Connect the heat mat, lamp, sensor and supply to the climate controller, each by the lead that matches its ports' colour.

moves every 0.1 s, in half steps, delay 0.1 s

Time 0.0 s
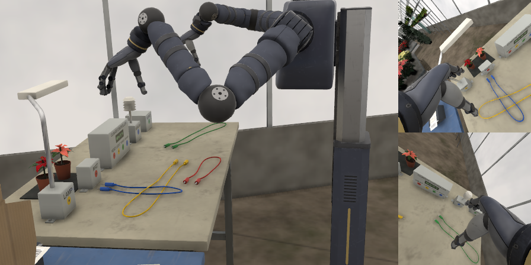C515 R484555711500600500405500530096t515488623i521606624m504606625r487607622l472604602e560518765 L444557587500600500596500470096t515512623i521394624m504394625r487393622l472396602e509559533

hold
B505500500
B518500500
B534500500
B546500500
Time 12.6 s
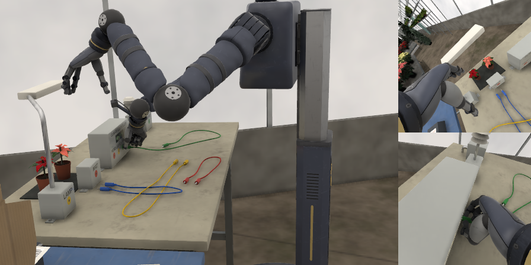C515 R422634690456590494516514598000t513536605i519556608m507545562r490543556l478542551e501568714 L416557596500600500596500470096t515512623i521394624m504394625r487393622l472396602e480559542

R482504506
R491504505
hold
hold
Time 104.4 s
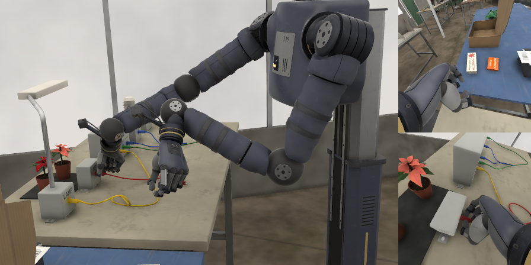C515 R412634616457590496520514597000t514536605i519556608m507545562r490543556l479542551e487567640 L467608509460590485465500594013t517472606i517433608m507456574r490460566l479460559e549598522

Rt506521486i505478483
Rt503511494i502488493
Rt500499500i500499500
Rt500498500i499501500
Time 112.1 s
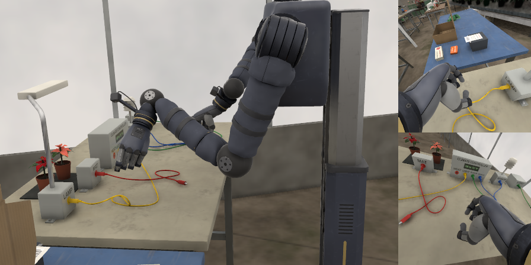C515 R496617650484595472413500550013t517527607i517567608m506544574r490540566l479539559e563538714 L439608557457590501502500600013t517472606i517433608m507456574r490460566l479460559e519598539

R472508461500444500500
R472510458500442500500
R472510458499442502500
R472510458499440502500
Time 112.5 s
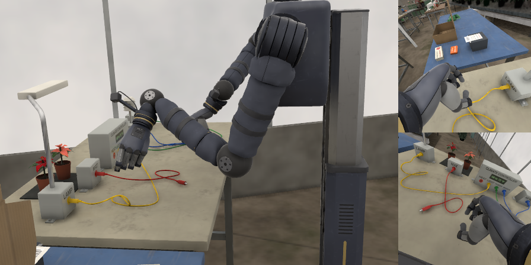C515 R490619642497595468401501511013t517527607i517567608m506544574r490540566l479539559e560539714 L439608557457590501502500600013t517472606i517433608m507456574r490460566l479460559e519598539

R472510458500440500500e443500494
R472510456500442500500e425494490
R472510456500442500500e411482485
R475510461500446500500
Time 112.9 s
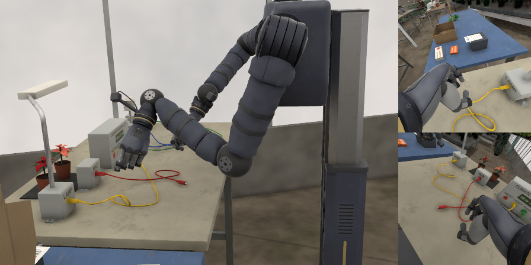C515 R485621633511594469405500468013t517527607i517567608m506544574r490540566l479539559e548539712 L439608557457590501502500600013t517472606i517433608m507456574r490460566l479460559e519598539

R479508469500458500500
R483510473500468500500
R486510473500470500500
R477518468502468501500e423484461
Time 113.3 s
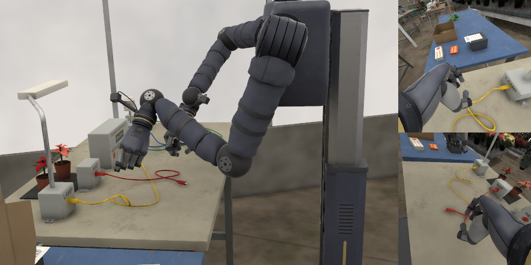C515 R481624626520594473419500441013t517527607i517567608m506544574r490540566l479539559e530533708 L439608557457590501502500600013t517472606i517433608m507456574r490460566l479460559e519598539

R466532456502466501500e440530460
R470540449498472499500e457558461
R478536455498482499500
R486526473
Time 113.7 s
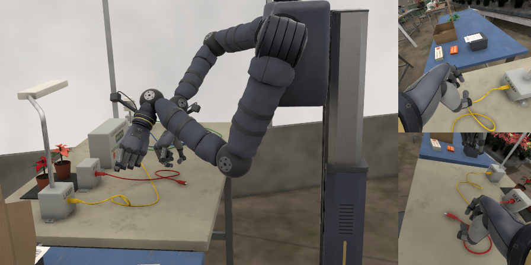C515 R475630617525594478433500425013t517527607i517567608m506544574r490540566l479539559e516536699 L438608557457590501502500600013t517472606i517433608m507456574r490460566l479460559e519598539

R495512488499498502500
hold
hold
hold
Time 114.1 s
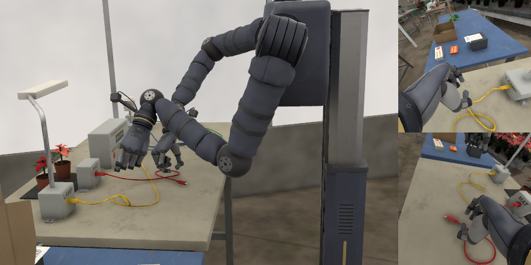C515 R474633615525594478435500424013t517527607i517567608m506544574r490540566l479539559e513541696 L439608557457590501502500600013t517472606i517433608m507456574r490460566l479460559e519598539

hold
R514514486
R530530473
R532538472500498500500
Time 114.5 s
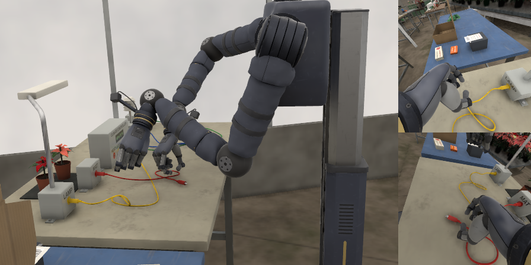C515 R476635613525594478435500424013t517527607i517567608m506544574r490540566l479539559e513541695 L439608557457590501502500600013t517472606i517433608m507456574r490460566l479460559e519598539

R519536480e490522484
R511532491e501524493
R504524498e504522495
R500512500e503514497
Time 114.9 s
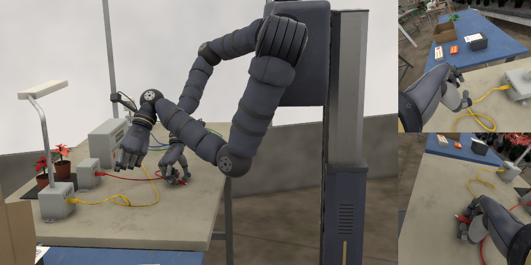C515 R479642609525594479436500423013t517527607i517567608m506544574r490540566l479539559e510545692 L439608557457590501502500600013t517472606i517433608m507456574r490460566l479460559e519598539

Re501506498
hold
hold
Rt500505500i500495500
R500504500e504508501
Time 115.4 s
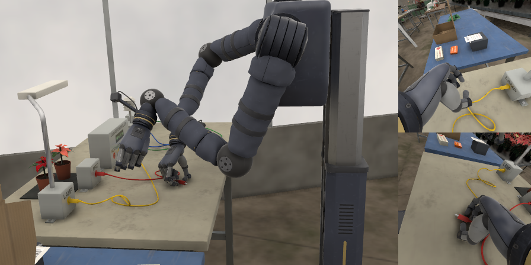C515 R479642609525594479436500423013t517527606i517567608m506544574r490540566l479539559e511546692 L439608557457590501502500600013t517472606i517433608m507456574r490460566l479460559e519598539

Ri501495500e506508502
Ri501495500
Ri501495500
Rt499502500i500495500
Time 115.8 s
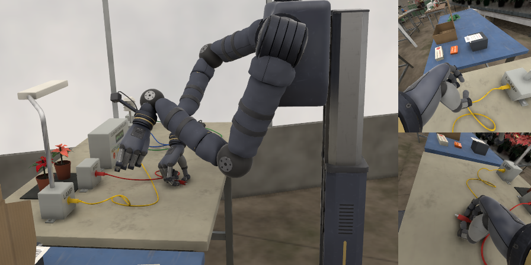C515 R479643609525595479436500423006t518531606i518561608m506544574r490540566l479539559e511547692 L439608557457590501502500600013t517472606i517433608m507456574r490460566l479460559e519598539

Rt499503500i500495500
Rt500504500i500497500
Rt500501499i500498498
Rt501506497i502494496m500500498r500500497l500500498
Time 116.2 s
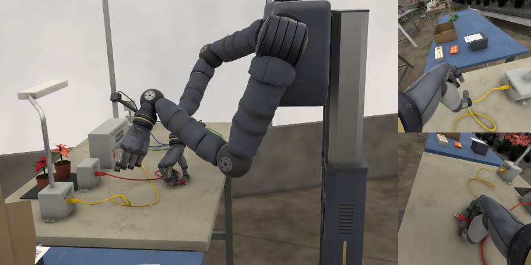C515 R479642609525595479436500423002t518533606i518557608m506544574r490540566l479539559e511547692 L439608557457590501502500600013t517472606i517433608m507456574r490460566l479460559e519598539

Rt501510495i502489494m501500497l501500497
Rt501511495i502489494r500500497
Rt501511495i502489494m500500497r500500497l501501497e504506501
Rt501511495i502489494m500500497r500500497e507508504
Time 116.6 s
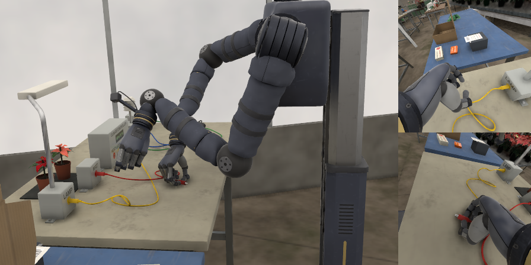C515 R479643609525594479436500423001t518534605i519556607m507544571r490540563l479539557e511547692 L439608557457590501502500600013t517472606i517433608m507456574r490460566l479460559e519598539

Rm500500497r500500497l500500498
Rm500500497r500500497l500500498
R500500500
Ri497489494m500500497r500501497l500501498
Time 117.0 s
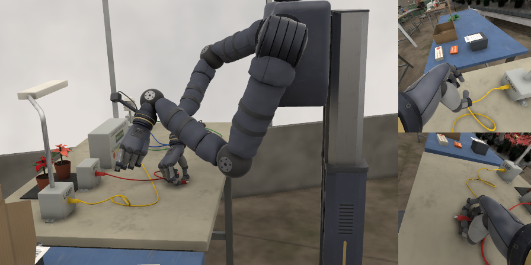C515 R479643609525594479436500424000t518535605i524556607m507544568r490540560l479540554e512548692 L439608557457590501502500600013t517472606i517433608m507456574r490460566l479460559e519598539

R500494500
R502484501t503510495i497490495m500500497l500501498
R500472500t503509495i495492495m500501498r499501499
R501464498t504505497i495495497m500501498r499501499l500501499
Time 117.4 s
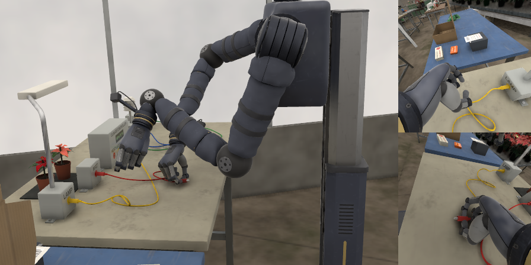C515 R479641609525594479436500424000t516535606i525555607m506544565r491541557l479541552e512546693 L439608557457590501502500600013t517472606i517433608m507456574r490460566l479460559e519598539

R500468500i497495497
R500484500t502505498i501495498r500501499
hold
hold
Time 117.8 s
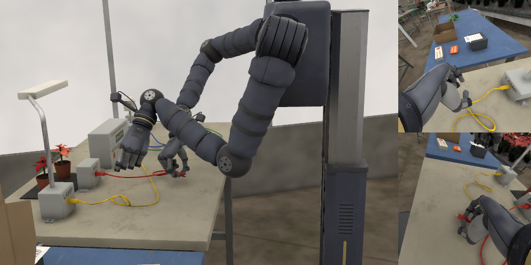C515 R479635610525595479436500424001t520534606i519557608m506545563r490542556l478542551e512542694 L439608557457590501502500600013t517472606i517433608m507456574r490460566l479460559e519598539

hold
R498482512500508500500t500508496i501492495m500500501e520496517
R497466526500518500500t500511494i502489493e541496532
R497464531500532500500e565512541
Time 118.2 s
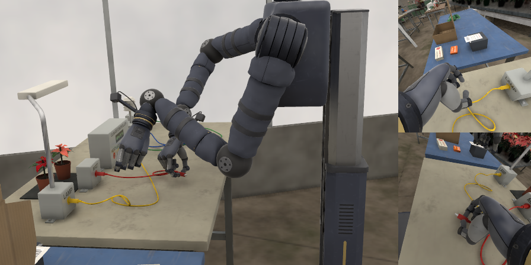C515 R479634610525594478434500425002t520534606i518557608m506545563r490542556l478542551e513542696 L439608557457590501502500600013t517472606i517433608m507456574r490460566l479460559e519598539

R496472530500542500500t501512494i502488494m500500499r500501500e577532539
R494476529500552500500
R495480527500558500500
R495484527500560500500i497488493
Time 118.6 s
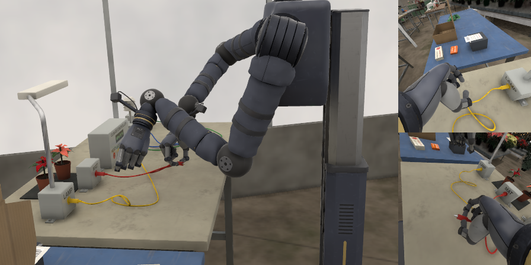C515 R478628616518594472415500447001t519534606i524556608m506545563r490543556l478542551e529547703 L439608557457590501502500600013t517472606i517433608m507456574r490460566l479460559e519598539

R494484526500560500500t503514492i497487491
R494484523500560500500t504517490i498485489
R495484525500560500500t504519489i501482488e529528496
R496484523500560500500t503521487i504481487e516526493
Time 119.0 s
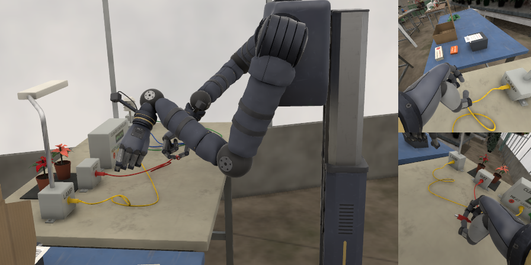C515 R476624622504594467401501488000t519535606i519556608m506545562r490543556l478542551e542556705 L439608557457590501502500600013t517472606i517433608m507456574r490460566l479460559e519598539

R495484522502560501500t503523485i505479485e507528488
R495486522500560500500t503524484i505478484e503534481
R495486522500560500500e495536478
R498486522500560500500e488536474
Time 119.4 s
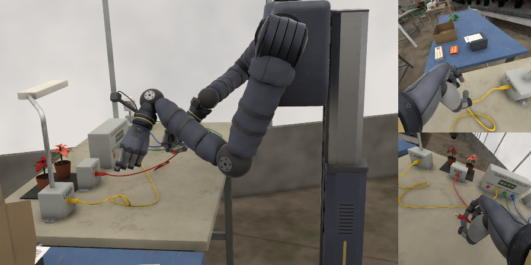C515 R475621627490594469405500532000t519535606i519556608m506545562r490543556l478542551e545562703 L439608557457590501502500600013t517472606i517433608m507456574r490460566l479460559e519598539

R498486522500560500500e482538469
R496486520501558498500e479538466
R496488517501554498500e475536464
R498490514501544498500
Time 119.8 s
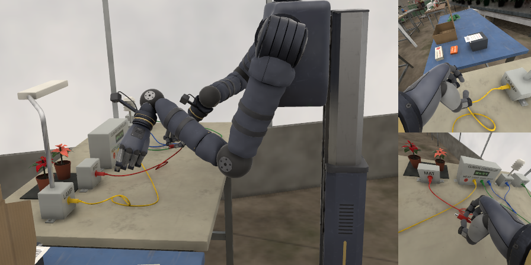C515 R474618632477594476428500569000t519535606i519556608m506545562r490543556l478542551e542569697 L439608557457590501502500600013t517472606i517433608m507456574r490460566l479460559e519598539

R498492512500534500500
R499496507500520500500t502521487i504480486
Rt502517490i504484489m500501499r499501498l500501499
Rt501512493i502488492
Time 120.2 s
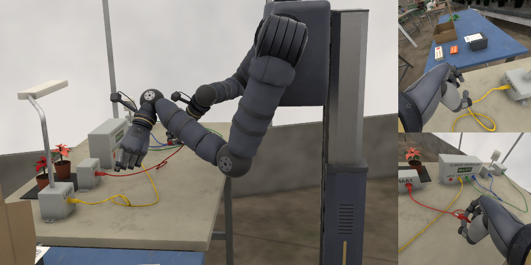C515 R473616635472594482448500585000t519535606i519556608m506545562r490543556l478542551e539574692 L439608557457590501502500600013t517472606i517433608m507456574r490460566l479460559e519598539

R498500499501500498500t501511494i502489493r500500499
hold
hold
hold
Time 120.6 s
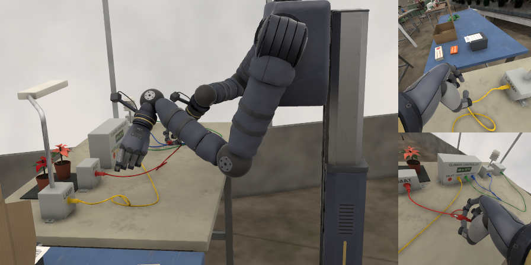C515 R473616635472595483448500586001t518535606i523555608m506546561r490543555l478543550e538574692 L439608557457590501502500600013t517472606i517433608m507456574r490460566l479460559e519598539

hold
Rt503512494i497488493m500499501r500500501l501499501
B507500500
B521500500
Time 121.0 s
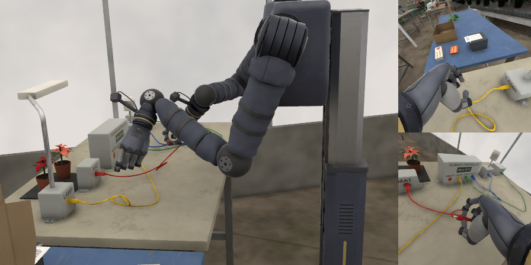C515 R473616635472595483448500586001t518535606i523555608m506546562r490543555l478542550e538574692 L439608557457590501502500600013t517472606i517433608m507456574r490460566l479460559e519598539

R497502500 B532500498
B533500496
B522500496
hold
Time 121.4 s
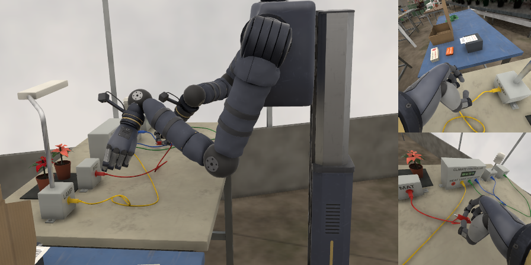C515 R461616636473595483448500585001t519534606i520556608m506545562r490543556l478542551e527574693 L427608558457590501502500600013t517472606i517433608m507456574r490460566l479460559e508598541

R515492497500500503500
hold
hold
hold
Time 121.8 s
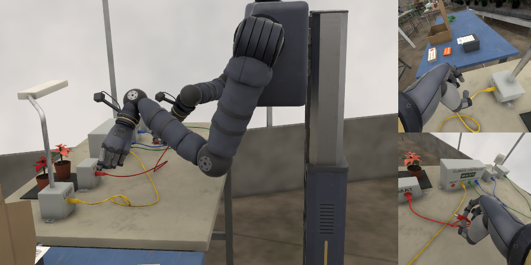C515 R462615638472594483449500586001t519534606i520556608m506545562r490543556l478542551e527574694 L427607560457590501503500600013t517472606i517433608m507456574r490460566l479460559e506598541

hold
hold
hold
hold
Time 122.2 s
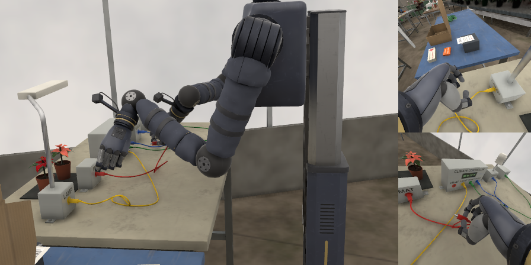C515 R460616637472595483448500586001t519534606i520556608m506545562r490543556l478542551e526574694 L425608560457590501503500600013t517472606i517433608m507456574r490460566l479460559e506598541

hold
hold
hold
hold
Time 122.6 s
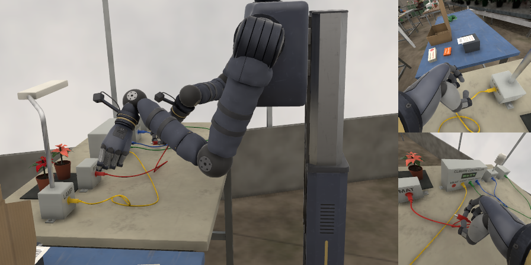C515 R460616637472595483448500586001t519534606i520556608m506545562r490543556l478542551e526574694 L426608559457590501503500600013t517472606i517433608m507456574r490460566l479460559e506598541

R491506511498512499500
R477514525494526498500
R464522537493540496500
R456528547490550497500
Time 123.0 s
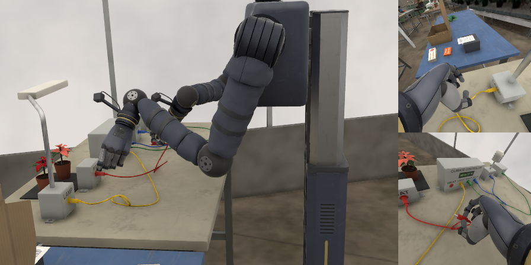C515 R458617640471594484456502590001t519534606i520556608m506545562r490543556l478542551e525575693 L426608559457590501503500600013t517472606i517433608m507456574r490460566l479460559e506598541

R451532553490558497500e478518471
R445536556488560498500e472516468
R435540555490552499500t503513493i501487492
R434544551492540501500t503516492i501485490
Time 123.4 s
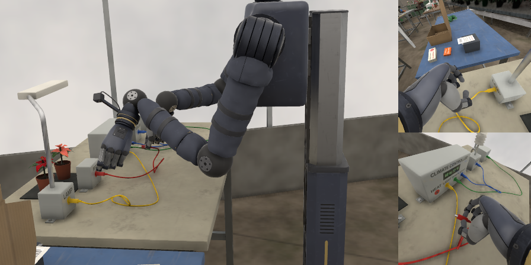C515 R447624651468594489495510599001t519534606i520556608m506545562r490543556l478542551e521579687 L426608559457590501503500600013t517472606i517433608m507456574r490460566l479460559e506598541

R442538538496524502500t503518490i502483488
R457530524499510502500t502520488i504482487
R475516511t502522486i504480484
Rt503524485i505478483
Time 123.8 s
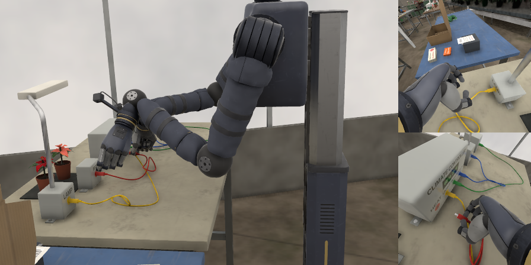C515 R435632659466594492515514598000t520535606i519556608m506545562r490543556l478542551e516581681 L426608559457590501503500600013t517472606i517433608m507456574r490460566l479460559e506598541

Rt502522486i505480485
Rt502518489i504483488m500501499r500500499l500501499
Rt501514493i503487492m500501498r499501498
R497500500500500497500t500510495i502490494m500501499
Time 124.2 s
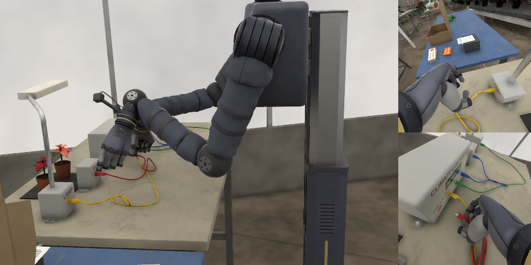C515 R434633660466594492515514598000t520535606i519556608m506545562r490543556l478542551e515581680 L426608559457590501503500600013t517472606i517433608m507456574r490460566l479460559e506598541

R485504503499492492500t500509496i502491495r499500500
R472506505497484485500t500508496i502492495m500500501r500500501l500499501
R466506506497488487500t500507497
R468504504t500506497i501492495m500499501
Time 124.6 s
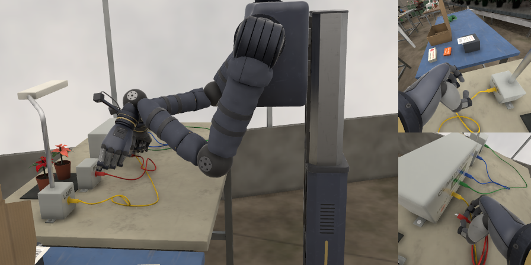C515 R431634660472595489511514598001t520535606i519556609m506546561r489544555l478543550e512580679 L426608559457590501503500600013t517472606i517433608m507456574r490460566l479460559e506598541

R480502502
Ri501493496l501500500
hold
R502500501
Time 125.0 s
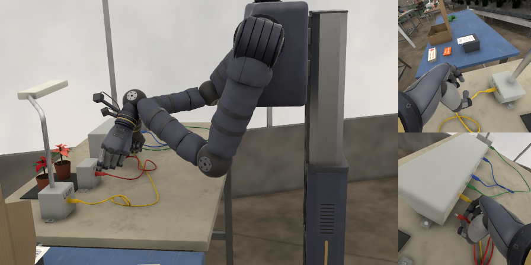C515 R427634661474596488509515599001t520534606i518556608m506545562r490544556l478542551e509579677 L426608559457590501503500600013t517472606i517433608m507456574r490460566l479460559e506598541

hold
hold
R496500502501504498500t500506498
R492502504501508498500e485494493
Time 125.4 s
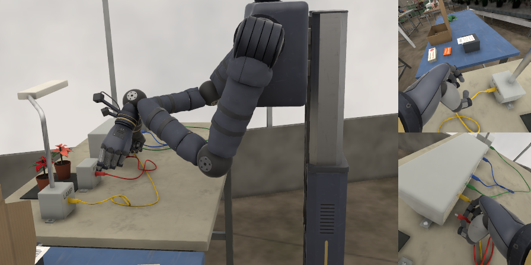C515 R427635661474596488509514599001t520534606i519556608m506545562r490544556l478542551e509579677 L426608559457590501503500600013t517472606i517433608m507456574r490460566l479460559e506598541

R487502503
R486500501
R486498501
R487498503
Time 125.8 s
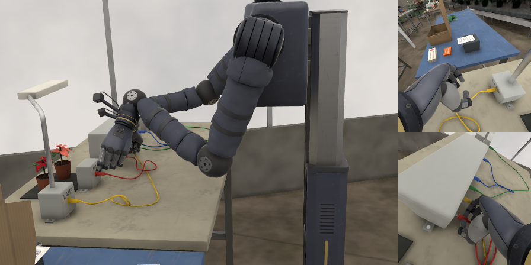C515 R424635662475596490513514598002t519534607i519556608m506545562r490544556l478542551e506578676 L426608559457590501503500600013t517472606i517433608m507456574r490460566l479460559e506598541

R489500501
R486498501t501507497
Rt501508496i501492495r500499500
Rt502509496i502491495
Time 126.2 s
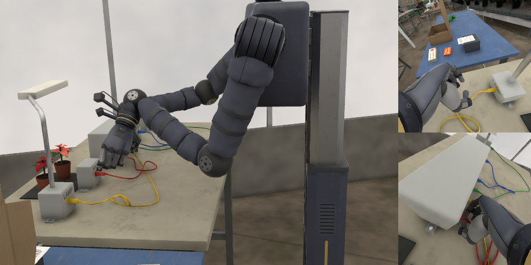C515 R423635662475596490513514598001t518534606i519556608m506545562r490544556l478542551e505578675 L426608559457590501503500600013t517472606i517433608m507456574r490460566l479460559e506598541

Rt502510495i502490494
Rt503512494i502489493
Ri501487492
Rt503515492i502485490m500500501
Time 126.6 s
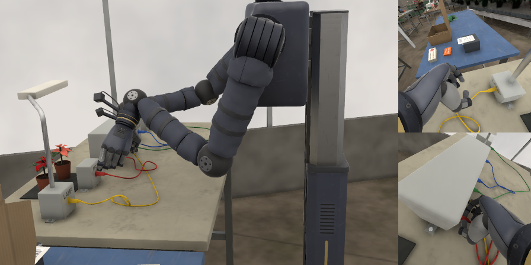C515 R423635662475596490513514598001t518535606i520556608m506545562r490543556l478542551e505578675 L426608560457590501503500600013t517472606i517433608m507456574r490460566l479460559e506598541

R489498501500496500500t504523486i504478484r500500501l500500501
R485498503500492500500t504526483i506476481
R478496505499492502500t505526483
R473496504i506475480r500500499l501500500
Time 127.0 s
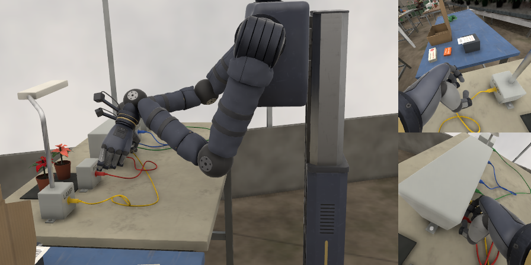C515 R422635662475596489510514599000t517536605i519556608m506545563r490543557l478542551e504578675 L426607559457590501503500600013t517472606i517433608m507456574r490460566l479460559e506598541

R466494503t505525482
R461496504500500500500
R463496503
R472498503500500503500
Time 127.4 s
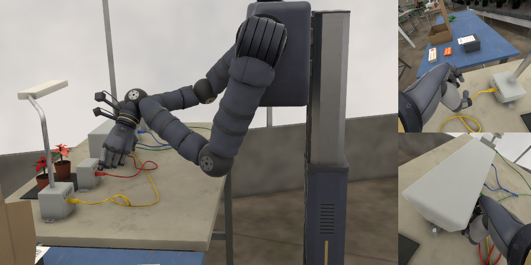C515 R419634663475596489509514599000t512537605i519556608m506545563r490543556l478542551e503577674 L427607559457590501503500600013t517472606i517433608m507456574r490460566l479460559e506598541

R490500499501500508500
R501500498502500517500
R507502498502502523500
R513502497501502524500
